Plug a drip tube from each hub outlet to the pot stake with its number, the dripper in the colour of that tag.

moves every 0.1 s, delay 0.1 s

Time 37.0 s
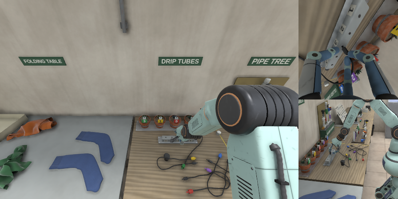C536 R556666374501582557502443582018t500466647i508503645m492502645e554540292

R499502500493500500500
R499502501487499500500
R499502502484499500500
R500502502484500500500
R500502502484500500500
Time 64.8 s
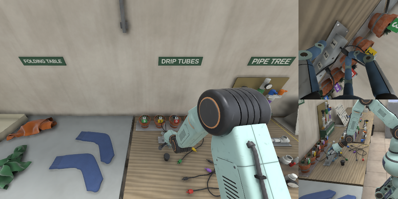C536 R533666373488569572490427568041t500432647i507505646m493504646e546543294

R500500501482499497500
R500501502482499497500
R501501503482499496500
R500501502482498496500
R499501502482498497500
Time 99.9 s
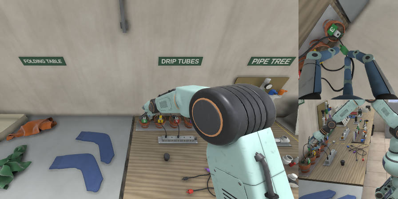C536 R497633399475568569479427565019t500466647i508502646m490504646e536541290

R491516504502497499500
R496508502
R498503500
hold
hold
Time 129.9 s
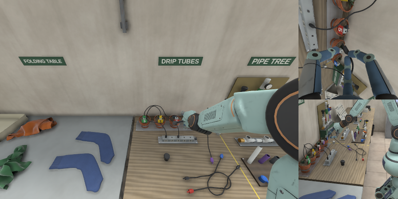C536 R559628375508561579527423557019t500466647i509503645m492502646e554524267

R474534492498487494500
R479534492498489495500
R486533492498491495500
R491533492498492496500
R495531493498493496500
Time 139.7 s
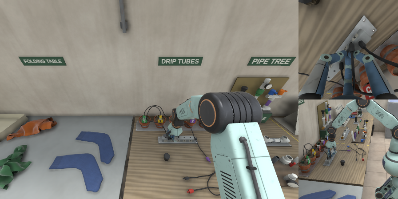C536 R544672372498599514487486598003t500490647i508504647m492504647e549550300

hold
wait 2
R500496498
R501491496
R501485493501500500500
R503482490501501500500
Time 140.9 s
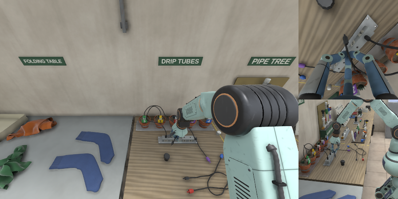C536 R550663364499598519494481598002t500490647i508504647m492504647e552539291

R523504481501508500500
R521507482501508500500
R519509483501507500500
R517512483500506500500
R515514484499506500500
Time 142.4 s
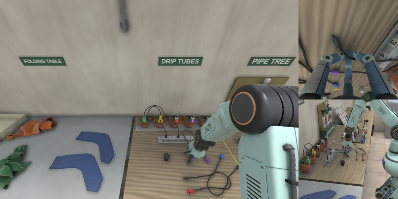C536 R571678342504598519522481596002t500490647i508504647m492504647e561540291

R500500500
hold
hold
R500502500t500495500i505503500m495503500
R500505500t500487500i512507500m488507500
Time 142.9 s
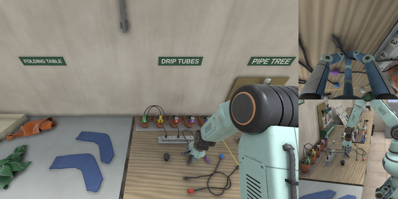C536 R572679342504598519523481595002t500490647i508504647m492504647e561540291

R500506500
R500505501
hold
hold
hold
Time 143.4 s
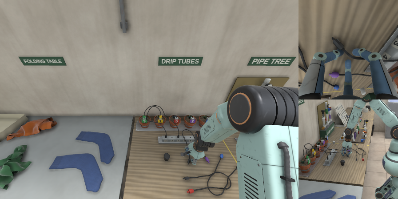C536 R572681342504598519523481595028t500478647i519511647m481511647e562541292

R500499500
R500496499
R500492499
R500485500
R500479501
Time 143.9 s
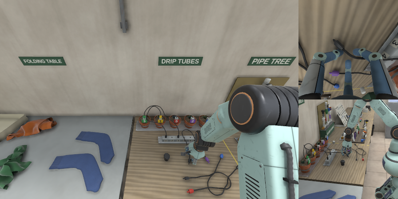C536 R572678342504598519523481595029t500477647i520511647m480511647e561539290

R500474500
R500472500
R500476500
R500482500
R500489500
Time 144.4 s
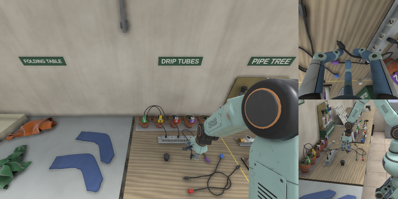C536 R571665342504598519523481595029t500477647i520511647m480511647e560532281

hold
R500499501
hold
R500500500
hold
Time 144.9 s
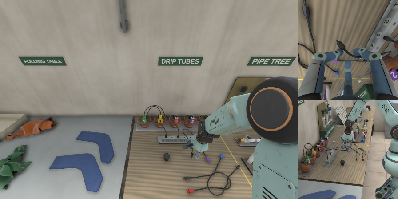C536 R571663342504598519523481595029t500477647i520511647m480511647e560531280

hold
hold
hold
hold
R500501500t500499500i501501500
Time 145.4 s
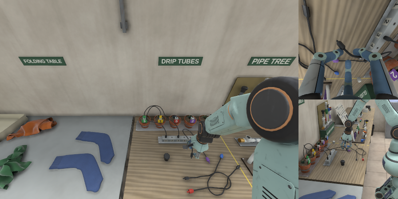C536 R571663342504598519523481595029t500477647i520511647m480511647e560531280

R500508499t500487500i511507500m489506500
R499516499t500484500i514508500m486508500
R498523498
R498527498
R499525498
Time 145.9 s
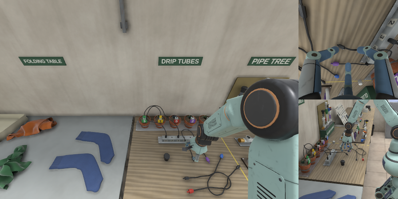C536 R571669342504598519523481595057t500463647i531518647m469518647e560534284

R499521498
R499514498
R499508499
hold
R500501500
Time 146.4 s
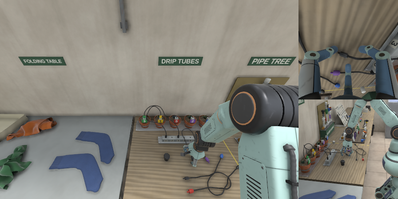C536 R571679341504598519523481595061t500461647i534519647m466519647e561540291

hold
hold
hold
R500499500498497499500t500512500i489494500m511494500
R500498500496493499500
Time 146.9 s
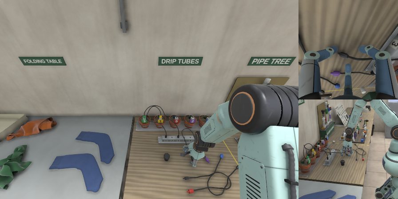C536 R571679341504598518522481596061t500462647i533519647m467519647e561540291

R500498501494489499500t500513500i489494500m511494500
R500498501492487498500t500503499i498499499m502499499
R500497501491486498500t500509497i489494496m511494496
R500497501491486499500t500505500i495497500m505497500
R500497501491486499500t500503501i497498501m503498501
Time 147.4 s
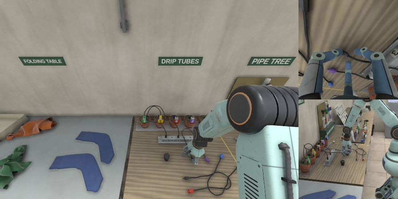C536 R571678341504600508503492600033t500476646i521512646m479512646e561541292

R499497501491486499500t500500501i499499500m501499500
R499497501491486499500t500512495i484491492m516491492
R500498501491486499500t500501499i498499499m502499499
R500498501490486499500t500506498i492496497m508496497
R499498501491487500500t500494503i508505504m492505504
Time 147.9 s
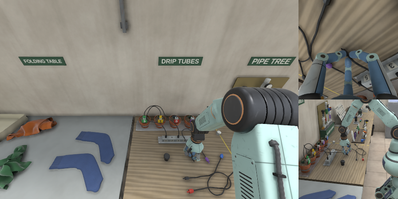C536 R570676341507599490474511596011t500484644i511506643m489506643e560545296

R498500501493490500500i506504503
R499500500495493500500m493504503
R500501499497496500500i503501501
R500501500499498500500
R500500500499499500500
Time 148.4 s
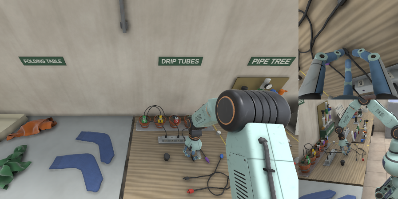C536 R570676341509598481460521589024t500480647i517510646m483510646e559547298

hold
R500500500
hold
hold
Rt500486500i490495499m509494499
hold
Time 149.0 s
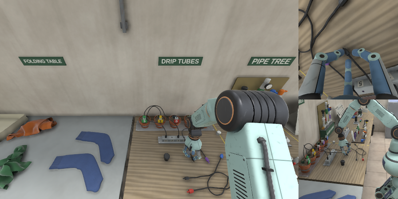C536 R570676341509598481460521589024t500479647i517510646m483510646e559547298

Ri490494498m510494498
Ri491495497m510495497
Ri493496497m508496497
hold
hold
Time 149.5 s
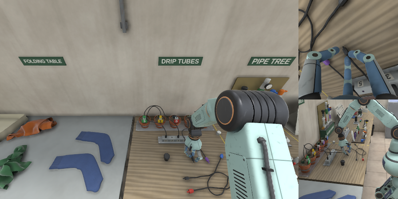C536 R570676341509598481460521589019t500466647i509503646m491503646e559547298

hold
hold
R497492501501500500500
R494484502503501500500
R493479503508503500500
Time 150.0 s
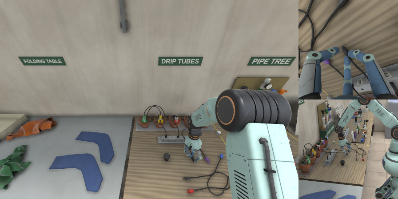C536 R569673341509598483460519590019t500466647i509502646m491502646e558545296

R492479503513505501500
R490480504516506501500
R489482507516505502500
R487483510516505502500
R485485512516505503500
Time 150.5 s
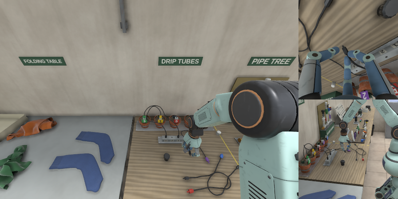C536 R563662345506599510469492595019t500466647i509502646m491502646e556533283

R484488513516504504500
R483490514516504504500
R483491516516505504500
R482493518516505505500
R481498520515505506500
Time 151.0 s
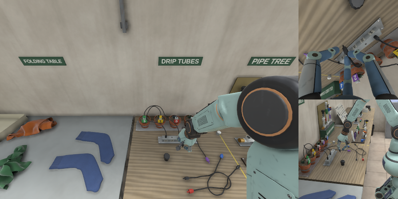C536 R555657354502593536478466591018t500466647i509502646m492502646e554530278

R482503521515505507500
R483509522514506507500
R485513521513506507500
R489512517509504505500
R493508512505502502500
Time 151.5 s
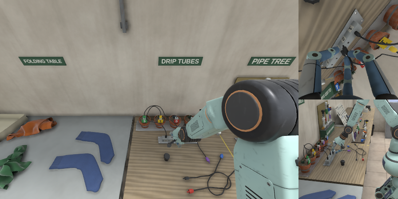C536 R546661366496581559493441581018t500466647i509502646m492502646e551535285

R496504507
R498502503
R500501501500500501500
hold
hold
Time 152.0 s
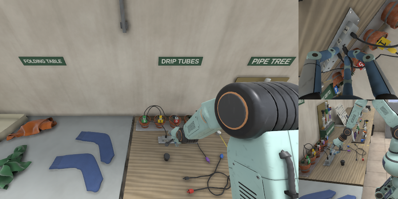C536 R545662368496580560494440580018t500466647i509502646m492502646e550537287

hold
hold
hold
hold
hold
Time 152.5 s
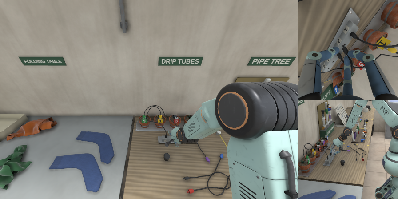C536 R545662368495580560494440580018t500466647i509502646m492502646e550537287

hold
R500501504497500499500
R500502509494500499500
R500502512493500499500
R500502511493500499500
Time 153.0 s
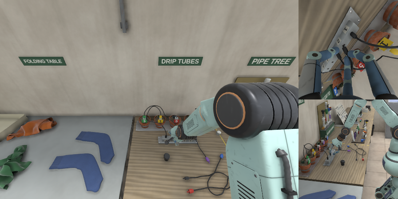C536 R545663371496584554494445584018t500466647i509502646m492502646e550538289

R500503507
R500504503
R501504502
R501503502500500500500
R500503501
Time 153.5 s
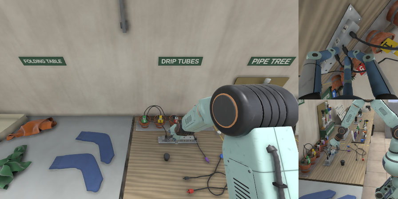C536 R545664374497586551493449585018t500466647i509502646m492502646e550540291

R499503500
R499503499
R499502500
R499502500
R499503500
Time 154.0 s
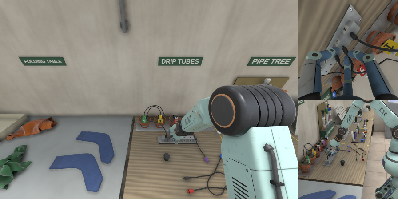C536 R544665374496586551493448585018t500466647i509502646m492502646e550540292

R499502500
Rm506499497
hold
hold
R499502501492499500500
R499502502485497499500
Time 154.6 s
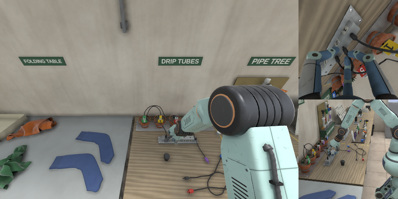C536 R544666374496586550493450586018t500466647i508503645m492502645e550541292

R500501503482497498500
R501502502482498497500i493498497
R501502502482497497500
R500502502483497498500i489498495
R500504502489498499500i484497492
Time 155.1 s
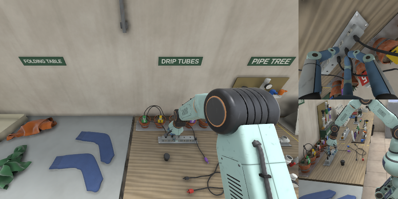C536 R544666374498597524488476596018t500466647i508502645m492502645e550545296

R500506500i480496489
Ri478496487m509499496
Ri477496486m516498494
Ri476496484m521498492
Ri476497484m522500492
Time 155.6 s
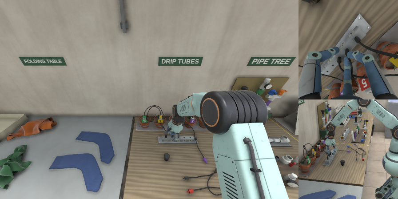C536 R544666374498599515486485598018t500466647i506502645m490502645e550548299

Ri475498484m524502490
Rm526501487
Ri475498484m527500484
Rt500504500i490500495m514500494
R501504500t500506500i502501502m499500501
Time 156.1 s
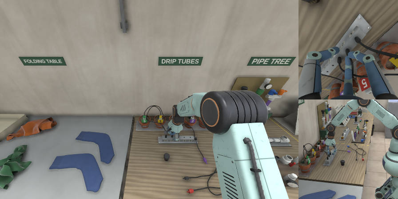C536 R544666374498599515486485598018t500466647i507505645m493505646e550548299

R500505500i502500501
R500505500t500506500i502500501
R500504501t500506500
Rt500506500
Rt500506500
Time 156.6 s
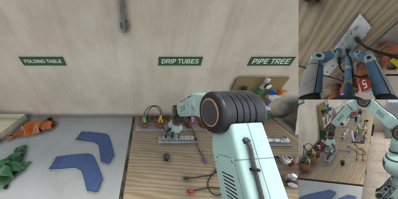C536 R544667374498599514486485598015t500475647i510505647m491505647e549548299

R499503501t500506500
Rt500506500
Rt500506500
Rt500506500
Rt500506500i499501500
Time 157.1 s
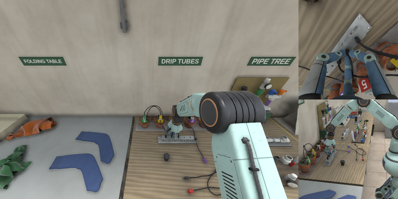C536 R544667374498599514486486598009t500484647i510505647m491504647e549549299

Rt500506500
Rt500506500
Rt500503498i496499498m504498498
Rt500506496i491495496m509495495
Rt500506496m510495495
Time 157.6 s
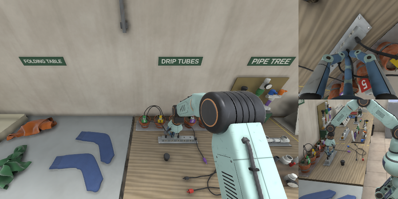C536 R544667374498599514486486598003t500491646i509505646m492504646e549549299

R500503501
R499504502
R498505501
R498507499m509496496
R499508497
R500509496499500500500
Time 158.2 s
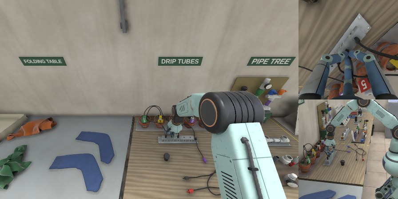C536 R543667375498599515486485598003t500492646i509504646m492504647e549549300

R501510496
R503511497
R503511499
R502512501
R500512502
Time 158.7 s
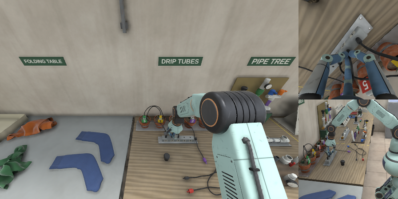C536 R544668374498599515486485598003t500492646i510504646m492504646e549549300

R499513501
R498513500
R499514498
hold
hold
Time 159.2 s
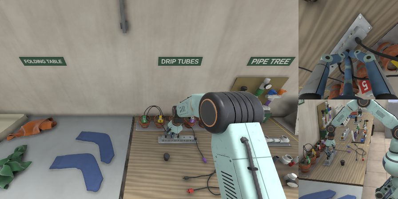C536 R544668375498599515486485598003t500492645i509505646m492504646e549549301

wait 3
R500509500t500502499i494498497m506497497
R499508500t500496500i500501499m500501499
R499507499t500491501i505504500m494504500
R500505499t500491501i506505501m493505501
R500503500t500492501i507505502m493505501
